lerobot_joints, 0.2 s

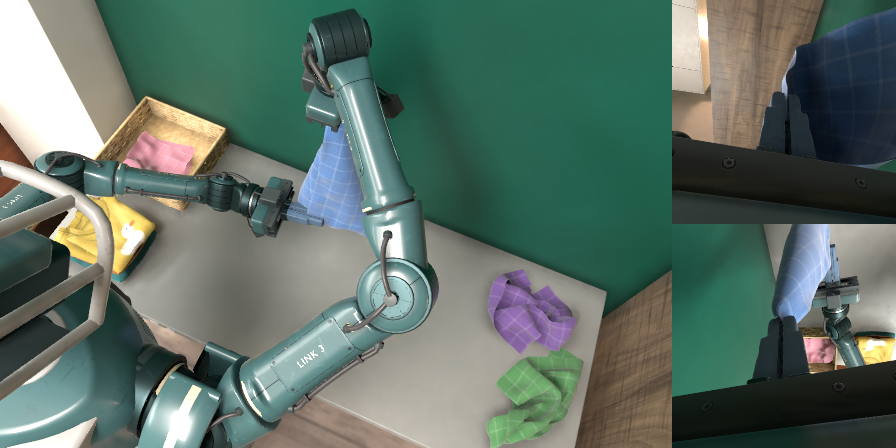R joints 131 36 -97 75 -67 101 129, 507 -207 1251, 26 9 -96, -96 -4 -26, 2. L joints 66 11 -92 76 21 25 47, 477 -200 970, 8 -99 9, 100 8 0, 2. Torso joints 367. Base. Camera -14 -397 1911, 46 15 -88, 39 -92 5
{"right_j1.pos": 131.5, "right_j2.pos": 36.3, "right_j3.pos": -96.7, "right_j4.pos": 74.8, "right_j5.pos": -67.3, "right_j6.pos": 100.8, "right_j7.pos": 128.5, "right_grip.pos": 2, "left_j1.pos": 66.4, "left_j2.pos": 11.1, "left_j3.pos": -92.0, "left_j4.pos": 75.9, "left_j5.pos": 21.1, "left_j6.pos": 24.9, "left_j7.pos": 46.5, "left_grip.pos": 2, "t1.pos": 366.5, "forward.pos": 0.0, "left.pos": 0.0, "turn_left.pos": 0.0}

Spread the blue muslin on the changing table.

{"right_j1.pos": 131.4, "right_j2.pos": 36.5, "right_j3.pos": -96.8, "right_j4.pos": 73.5, "right_j5.pos": -66.4, "right_j6.pos": 102.8, "right_j7.pos": 127.5, "right_grip.pos": 0, "left_j1.pos": 72.9, "left_j2.pos": 14.9, "left_j3.pos": -96.2, "left_j4.pos": 80.9, "left_j5.pos": 20.6, "left_j6.pos": 20.5, "left_j7.pos": 50.3, "left_grip.pos": 4, "t1.pos": 366.5, "forward.pos": 0.0, "left.pos": -0.1, "turn_left.pos": 0.0}
